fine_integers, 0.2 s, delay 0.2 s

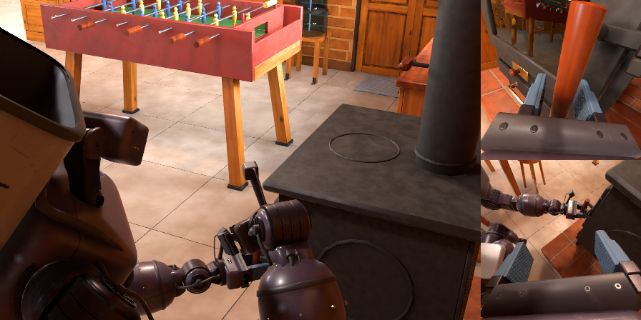R 530 -5 646, 0 83 -56, 96 16 24, 94. L 675 302 332, 100 -5 3, -5 -100 -1, 43. Camera 216 -876 1236, 29 85 -44, 95 -32 1
52998,-515,64608,-14065,-19010,-10098,9400,67536,30182,33170,21617,-659,22377,4346

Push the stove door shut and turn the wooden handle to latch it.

52982,-523,64613,-14067,-19010,-10098,9400,65803,30075,33120,21543,-773,22557,9372
